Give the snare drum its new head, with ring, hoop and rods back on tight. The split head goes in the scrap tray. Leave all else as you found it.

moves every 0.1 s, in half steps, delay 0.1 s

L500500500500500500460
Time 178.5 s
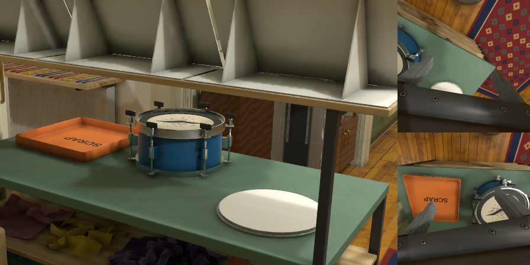C516 R469555726500600500597500474110e462469786 L587554678500600500597500474110e645480694

L512506503500524500460e515482507
L533516507500562500460e534452522
L550520511500586500460e544450524
L556522512500594500460e549472512
L555522511500592500500
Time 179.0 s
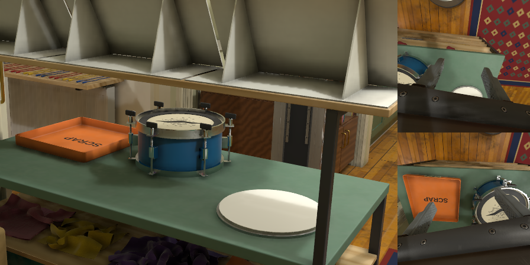C516 R469556726500600500597500474110e462470786 L594558680500600500574500432064e651473697

L550522508500592500500
L548524510500594500500
R500500500 L550524511500592500500
L538516508501568498500
L517506504500530500500
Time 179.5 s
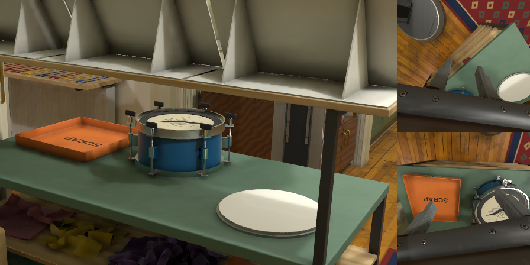C516 R469556726500600500597500474110e462470786 L608564682500600500497500400046e664472697

hold
hold
hold
hold
hold
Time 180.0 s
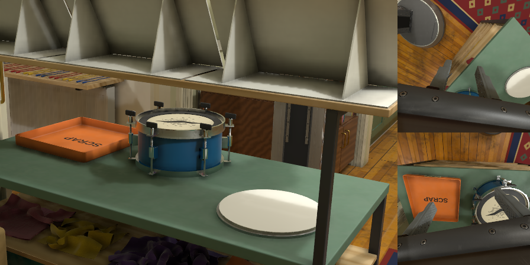C516 R469556726500600500597500474110e463470786 L609565683500600500490500401046e666473697

R499498502
R494498506498502499500
R486498510498504499500
R480498516498504499500
R474498522497506498500e488502533
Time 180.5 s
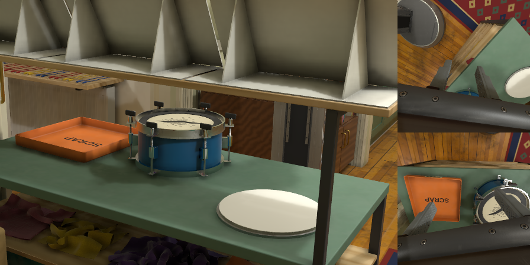C516 R468555727501600499596499473110e462470788 L609565682500600500490500400046e666473697

R469500526494508498500e486504544
R466500531492508497500e483510549
R465504537493508496500e482516555
R465508539493510493500e479522558
R466514542494510491500e476530563
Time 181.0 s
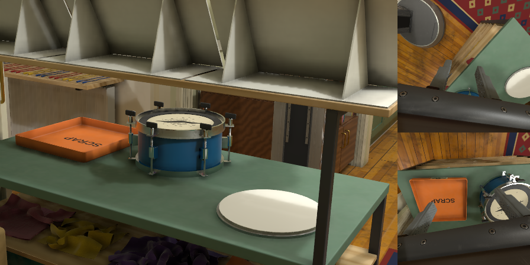C516 R459556735504600493594494466110e457472800 L609565683500600500490500400046e666473697

R470520543492508490500e476536563
R475526543490508489500e477544566
R481534540490508486500e477552566
R491542537491506485500e476562563
R502550530489502484500e477572554
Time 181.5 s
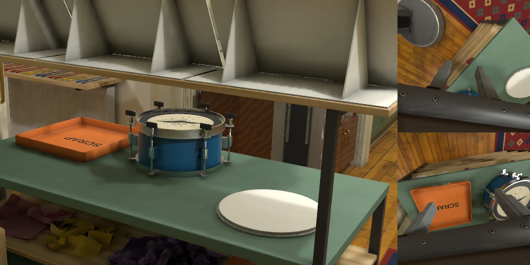C516 R452563747515598483589480460110e451484818 L609565683500600500490500400046e666473697

R513558520487500482500e479580548
R525564509487498480500
R540564497488494478500
R555564485488488478500e482598510
R571562472485484479500e484608495
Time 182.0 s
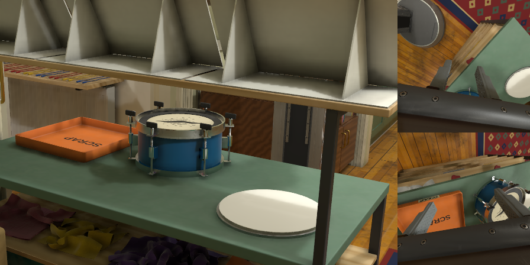C516 R459579749533590473584459466110e445506829 L609565683500600500490500400046e666473697

R584556459485480479500
R596548450484474480500e493594460
R607542445484470480500e496588443
R614528438482466484500e500578426
R621518437483464486500e504568412
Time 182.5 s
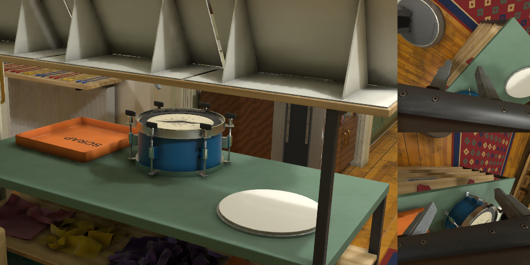C516 R484593737556578471579440493110e442534821 L609565683500600500490500400046e666472697

R630508438482460491500e510556399
R631498444482456495500e515542391
R626490452482454498500e520520384
R621486459482454503500e525502380
R615482469481454507500e530488384
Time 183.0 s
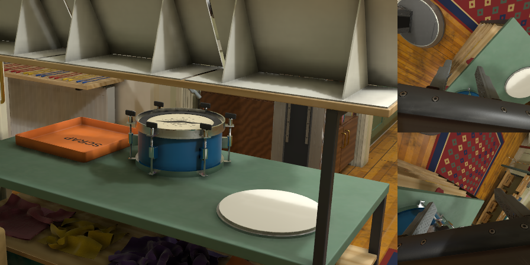C516 R518593722570570485570438534110e445547792 L609565682500600500490500400046e666473697

R608482479482454510500e535472382
R597482486483454515500e541460388
R584484492484454518500e545448396
R569488497484456521500e549436405
R555492500483458522500e552430412
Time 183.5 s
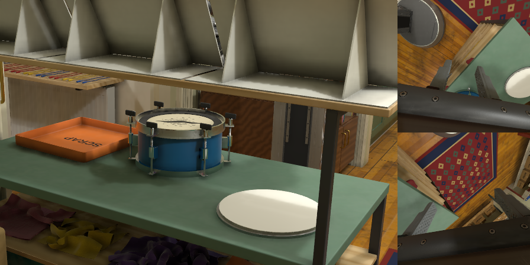C516 R545589717562578503554454571110e456539761 L609565682500600500490500400046e666472697

R539492502484462525500e551424424
R527494503485466526500e554418437
R516496501487468527500e555418445
R506496499486470529500e558420454
R498496496487472527500e556420465
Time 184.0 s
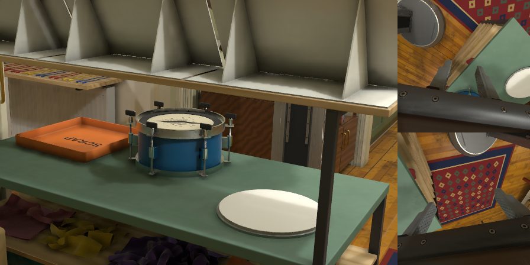C516 R553588717539592509534477591110e471518741 L609565683500600500490500400046e666472697

R491496496490476527500e553428472
R484494495490480527500e553436477
R482494495491482525500e549440484
R481492493491486521500e544446490
R481492493493488519500e539450494
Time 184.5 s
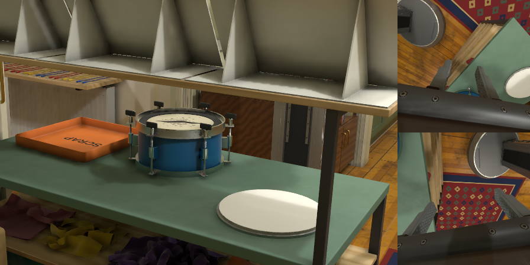C516 R550587716514599505518493598110e485499734 L609565683500600500490500400046e666473697

R483492494494490517500e534460496
R484494495496492514500e528470497
R489494495496494509500e520476499
R491496496497496508500e514484500
hold
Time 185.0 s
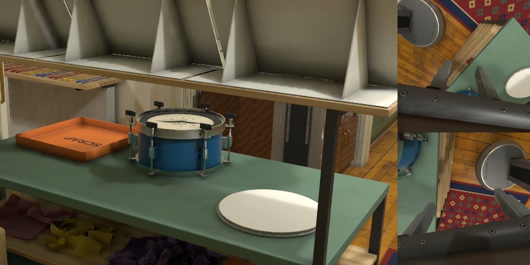C516 R546585714501600500510500599110e493489733 L609565683500600500490500400046e666472697

hold
hold
hold
B501500498
B503500488
B506500473
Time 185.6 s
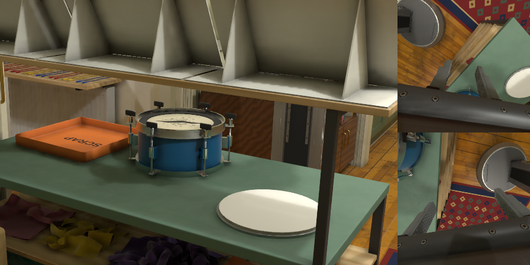C516 R545585714500600500510500599110e494488733 L609565682500600500490500400046e666473697

R496500500 B510500457
L493500500501502498500 B514499445
R493502500 B516499436
L494500498 B517499432
B517499431
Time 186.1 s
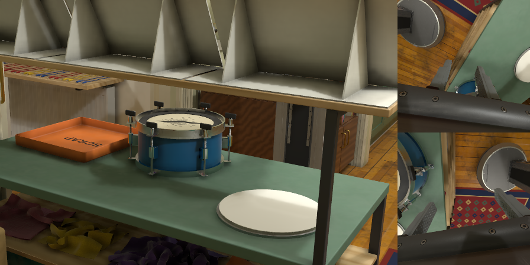C516 R527585720500600500527500596110e480488748 L585565678500600500472500404046e643473683

B516499433
B515499439
B513499449
L502500501 B510499462
B506500478
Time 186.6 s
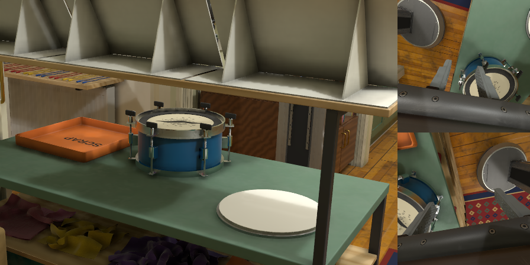C516 R505585733500600500549500587110e465488771 L550565678500600500450500413046e608473669

R506498499 L507500500 B504500492
R508498498 L510498499 B509500500
B522500502
B535500503
B546500504
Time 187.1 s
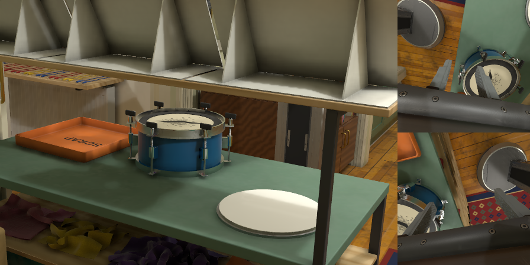C516 R500584732499600500552501585110e461488771 L544564677499600500447499415046e600473664

B554500505
B559500505
L501500498500498500500 B558500505
B554500505
B546500504
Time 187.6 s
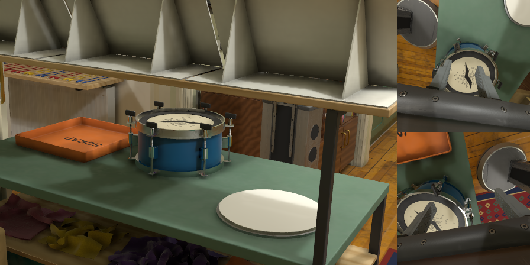C516 R481585708500600500551500586110e443488747 L525565652500600500449500414046e583473642

R501498503 B536500503
B523500502
B510500500
hold
hold
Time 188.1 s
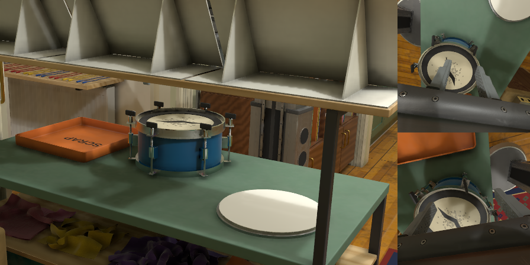C516 R470585693500600501550499586110e432488733 L515565638500600500450501413046e574473629

L502498504
hold
hold
hold
hold
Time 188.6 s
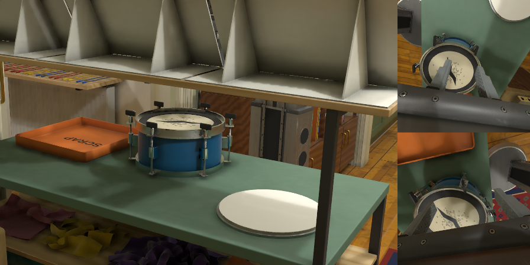C516 R471585694500600500551500586110e432488733 L515565639500600500450500414046e573473629

hold
hold
R498518499500500500460 L490544486
R498536499500500500460 L478588474
R499542497500500500460 L474604469
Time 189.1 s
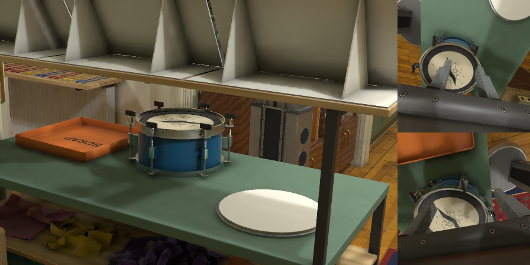C516 R471586695500600500551500586110e432489733 L515568639500600500450500414046e572475628

R499542497500500500460 L476604468e460568481
R500540500500500500465 L478602472e462568485
R502536504 L480592475e467566488
R503522502 L488558485
hold
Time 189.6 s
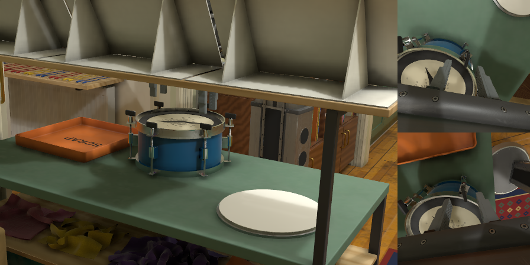C516 R471597695500600501551499586047e431497729 L509596631501600500450501414046e561494623

hold
L502498501
hold
hold
R498526499500500500476 L498526499500500500476
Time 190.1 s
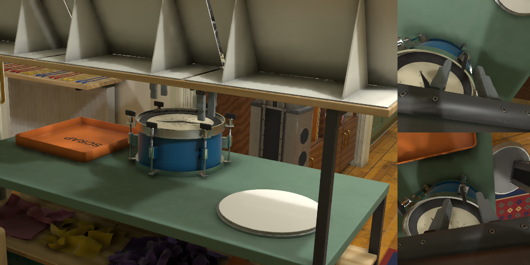C516 R471598695500600500551500586047e431498729 L508598630500600500450500414046e561496623

R498546499 L498546499
R500536500 L499536497
hold
hold
hold
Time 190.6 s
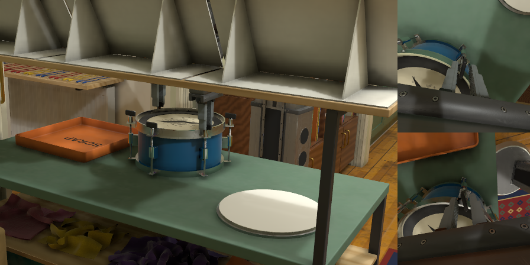C516 R471605694500600501551499586023e431504727 L508605629500600500450500414022e559501622

hold
hold
hold
hold
R500500500498500499478 L499500502500498500478
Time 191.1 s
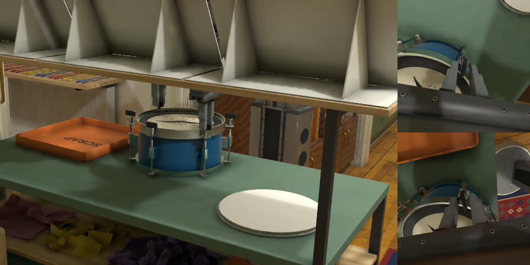C516 R471605694500600500551500586023e431504727 L508605629500600500450500414022e559501622

hold
L500500500500500500500
hold
R500500500
hold
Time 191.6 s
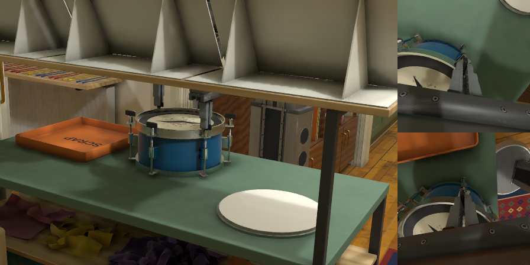C516 R471605694500600500551500586006e430504728 L508605630500600500450500413006e559501622

L502500501
R503500507 L504500505
R507500512 L507500512
R510500518 L511500516
R510500521 L513500520
R510500518 L511500516
hold
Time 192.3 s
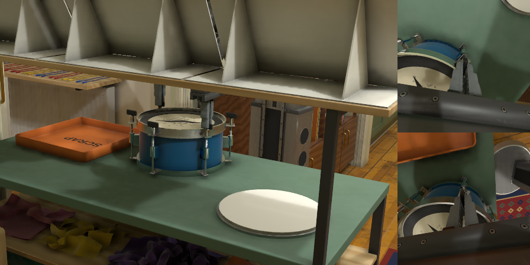C516 R472605696500600499550501586006e430504728 L509605632500600500450500413006e560501622

hold
hold
R500500500502454501500e508490495 L502500501500454500500e501504498
R500500500502408501500 L501500498500408500500
R500500500499390502500 L501500498500390500500
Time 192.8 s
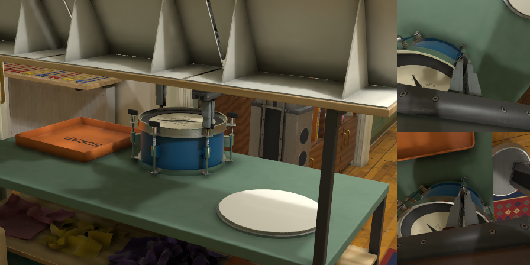C516 R473605697501600500540500592006e430503728 L509605633500600500461500408006e560501622

R500500500499398502500e505490496 L500500500500398500500e505518492
R500500500500436500500 L500500500500436500500
R500500500500478500500 L500500500500478500500
hold
hold
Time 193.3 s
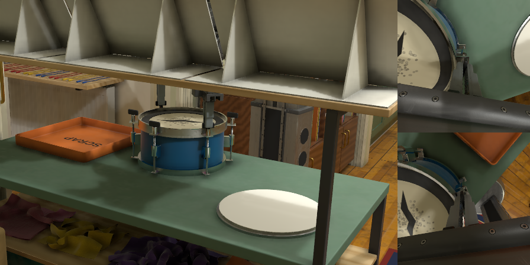C516 R473605697500600500471500596006e431501727 L510605632500600500529500404006e561505620

R500500500500500500540 L500500500500500500540
hold
hold
hold
hold
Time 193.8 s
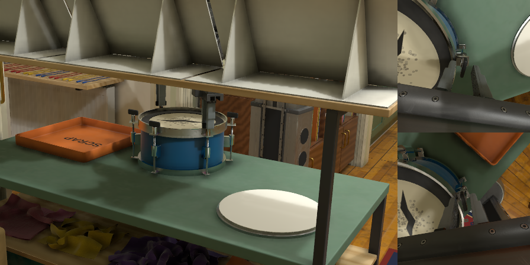C516 R473605697501600500471500596032e431501727 L509605632500600500530500404037e561505620

hold
R500500500499494502500
R500500500499458502500
R499500502500426500500
R497500505500442500500 L503500495
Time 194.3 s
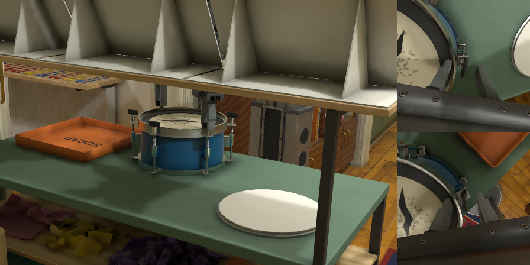C516 R472605697500600499459500591046e431501727 L509605632500600500529500404046e561505620

R496500509500476500500 L500500488500502500500
R506498520500488500500 L483500482500516500500
R512498529500486500500e500490504 L466500476500530500500
R502500537500486500500 L467498467500536500500
R488500540500486500500 L482498458500538500500
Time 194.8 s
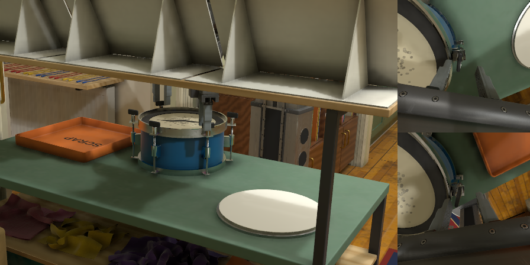C516 R473605701500600500432500573046e431500728 L506605629500600500518500402046e559505621

R472500532500484500500 L505500463500538500500
R459502519502484501500 L523500472499538502500
R456500498502484501500 L533500486500536500500e532500483
R461500480500484500500 L537498495498536499500
R468500465500484500500 L533500512500538500500
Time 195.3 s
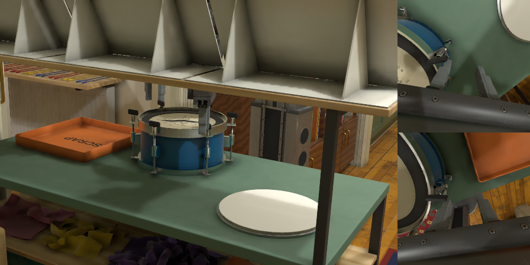C516 R466605707500600500422500562046e425500736 L508605621500600500483500401046e562504620

R477500459500486500500 L523500531500538500500
R495500456500486500500 L504500543500538500500
R513500458499484502500 L486500548501538498500
R530498467499484502500e529494462 L471500545500538500500
R541498481500484500500e530492465 L460500536500536500500
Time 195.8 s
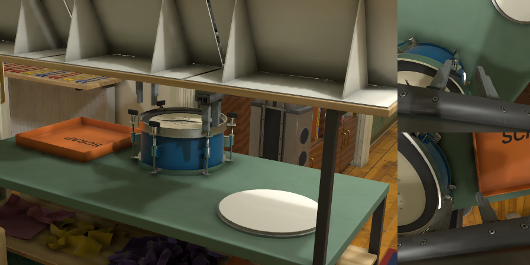C516 R462605697500600500413500550046e427501733 L511605628500600500449500414045e563502620

R539498502498484499500 L452498519500536500500
R532500521498484499500 L450498504500536500500
R523500531500486500500 L458500485500536500500
R514500537500484500500 L471500472500538500500e487512506
R497500538500484500500 L492500464501538503500
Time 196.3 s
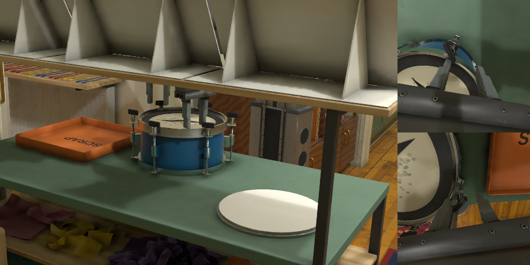C516 R471605698500600500407500537046e431499728 L499605632501600500423500436046e552502626

R481500533500484500500 L512500467499536502500
R465500521500484500500 L526500471499536502500e525502483
R455500507500484500500 L533500486500538500500e533504478
R456500486500486500500 L537500505500538500500
R468500468500486500500 L537500524500536500500
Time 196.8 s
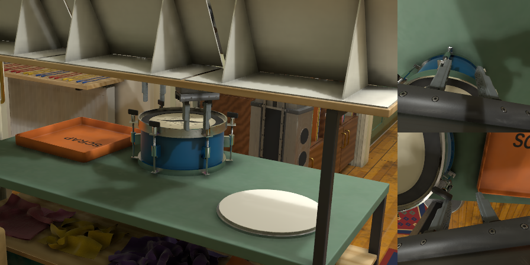C516 R465605705500600499402500522046e426499736 L502605624500600500405500468046e556504623

R482500458502484501500 L527500539498536499500
R494498453501484503500 L514500549501538498500
R509500453499484502500 L499500554501538498500
R522500462498484499500 L485500552500536500500
R537500476498484499500e526496467 L470498540500536500500
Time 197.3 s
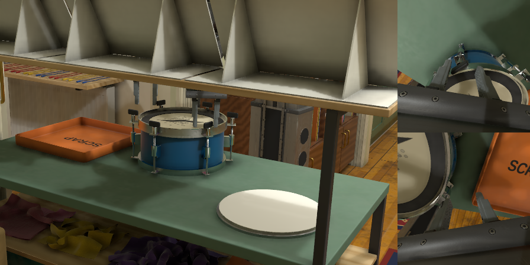C516 R461605694500600500400500507046e428500732 L507605635500600500400500502046e558501623

R545500493498486499500e526492471 L459498523500538500500
R540500512500486500500e515494484 L461498501500538500500
R529500528500484500500 L470500481500538500500
R512500536500484500500 L480500468502536501500e499512497
R501500539500486500500 L487500468501534503500e504512493
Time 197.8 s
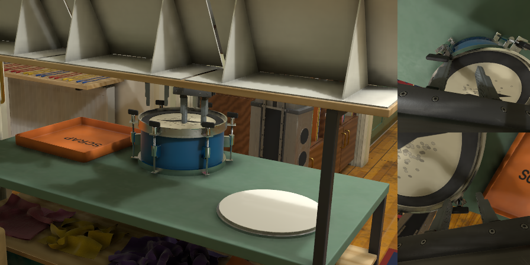C516 R470605694500600500400500492046e433499726 L499605638501600500407501537046e549500629

R497500524500490500500 L497500479499522502500e502504497
hold
hold
hold
hold
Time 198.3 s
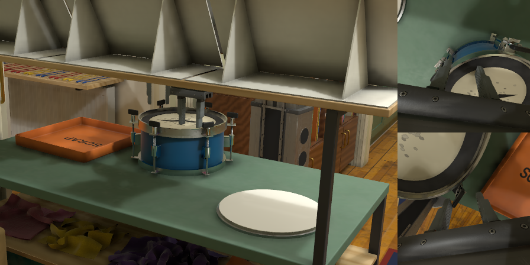C516 R470605699500600500401500485046e431498729 L497605634500600500415500552046e550502628

R487500513500494500500 L518500487500516500500
R474500522500488500500 L535500479500532500500e535506475
R462498511500484500500 L547500490501536498500
R457498494500484500500 L551500506500536500500
R464500475500484500500 L550500522500538500500
